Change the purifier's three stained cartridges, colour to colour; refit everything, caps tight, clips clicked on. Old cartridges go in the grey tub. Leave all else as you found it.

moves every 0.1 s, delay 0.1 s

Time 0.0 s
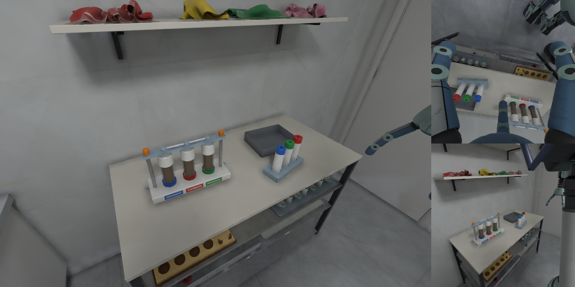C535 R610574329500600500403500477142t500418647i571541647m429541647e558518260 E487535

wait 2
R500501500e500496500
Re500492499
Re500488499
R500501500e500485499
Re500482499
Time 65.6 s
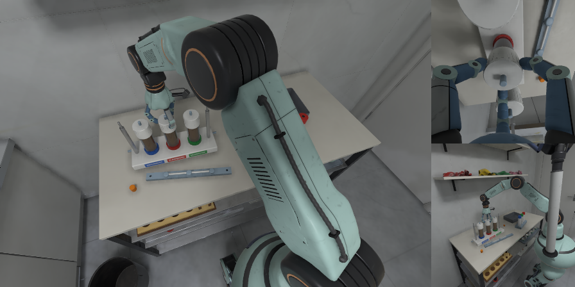C555 R455638369500600500463500407054t500465646i531518646m469517646e507541309 E481555

R500499500500500500500
hold
Rt500512497i485489495m517493495
R501499500500501500500t500504499i495496499m506497499
R501499500500502500500t500499500i501501500m499500500
R501499500500503500500t500497500i502502500m497501500
R500500500500506500500t500495500i504502500m496502500
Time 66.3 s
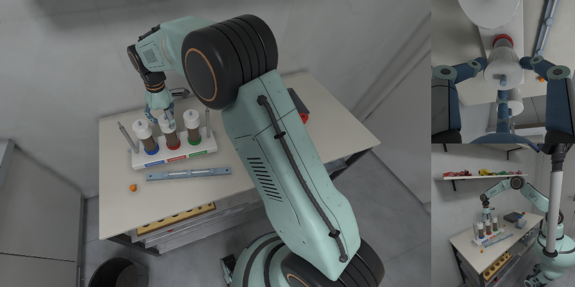C555 R455638369500600500460500408059t500463646i533519647m467519647e507541309 E481555

R500500500500516500500t500493500i505503500m495503500
R500500499500528500500t500495500
R500500499500543500500
R500500500500553500500m499501500
R500500500500557500500
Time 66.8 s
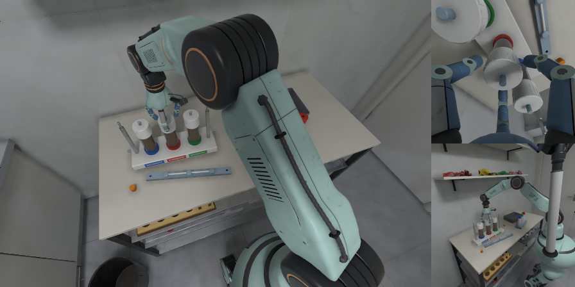C555 R455638369500600500414500450070t500457646i537522647m463521647e507541308 E481555

R500500500500558500500
R500500500500558500500
R500500500500558500500
R500500500500558500500
R500500500500558500500
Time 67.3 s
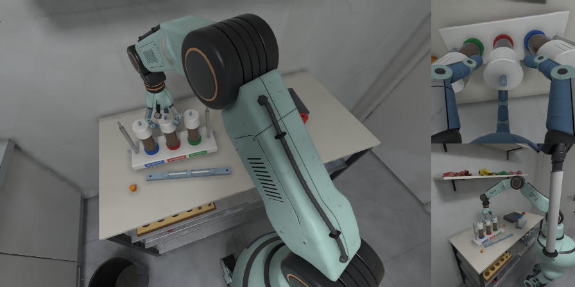C555 R455638369500600500417500555070t500457646i537522647m463521647e507541308 E481555

R500500501500558500500
R500500501500559500500
R500500500500558500500
R500500499500558500500
R500500500500558500500
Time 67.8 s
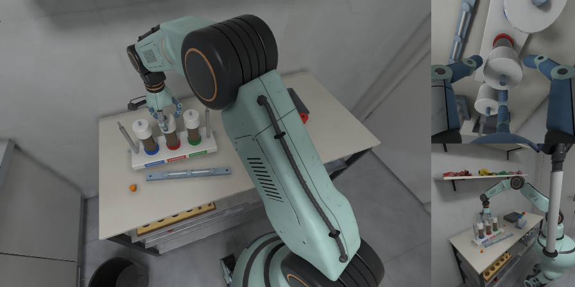C555 R455638369500600500513500599070t500457646i537522647m463521647e507541308 E481555

R500500500500558500500
R500500500500559500500
R500500500501558500500
R500500500501558500500
R500500500500554500500
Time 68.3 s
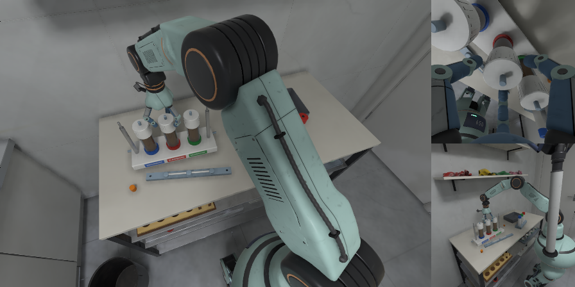C555 R455638369500600500595500532070t500457646i537522647m463521647e507541308 E481555

R500500500500533500500
R500500500500512500500
hold
hold
R500500500500499500500t500505500i495497500m504497500
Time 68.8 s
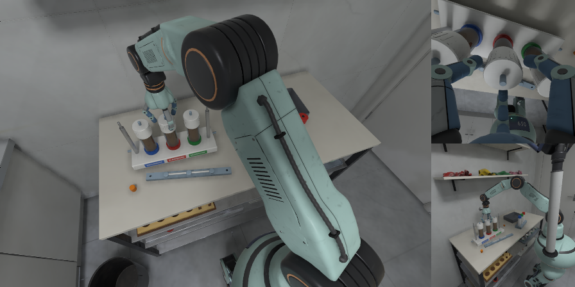C555 R455638369500600500600500503070t500457646i537522647m463521647e507541309 E481555

R500500500500498500500
R500500500500497500500m504498500
R500500500500497500500t500505500i495497500m505498500
R500500500500497500500i495497500m505498500
R500500500500494500500t500505500i495497500m505497500
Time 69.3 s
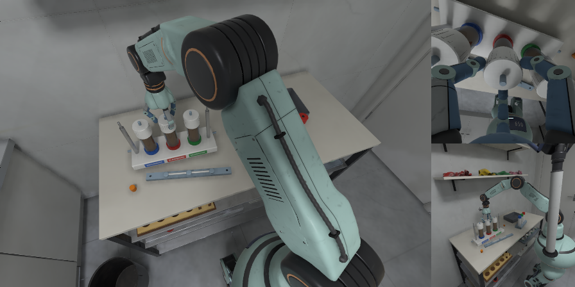C555 R455638369500600500600500507058t500463647i532518647m468519647e507541308 E481555

R500500500500484500500t500503499i495497498m505497498
R500500500500472500500t500509497i487492495m513493495
R500500500500458500500t500516495i480488492m520489492
R500500500500448500500t500517495i479487492m521488492
R500499500500445500500i480487492
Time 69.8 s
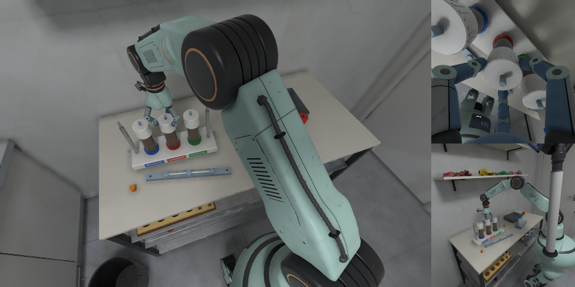C555 R455638369500600500577500564055t500464646i530518646m469518646e507541308 E481555

R500499500500444500500
R500499500500444500500
R500499499500444500500
R500499500500444500500
R500499500500444500500
